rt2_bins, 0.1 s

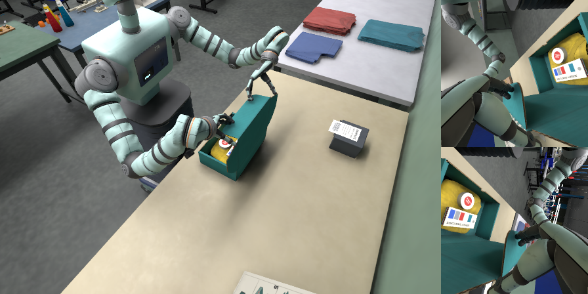R 537 -156 1032, 63 40 -67, -56 83 -2, 81, tips 12 -8 104, 18 90 104, 4 85 105. L 558 59 1033, 55 -51 -66, 70 72 2, 81, tips 12 8 104, 18 -91 104, 4 -85 105. Base. Camera 749 -586 1579, -32 52 -79, 88 47 -4

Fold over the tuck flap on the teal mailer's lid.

0 129 127 128 127 129 133 0 128 128 128 128 127 128 128 128 128 129 129 128 130 129 123 0 128 128 128 128 129 128 128 128 128 128 128 128
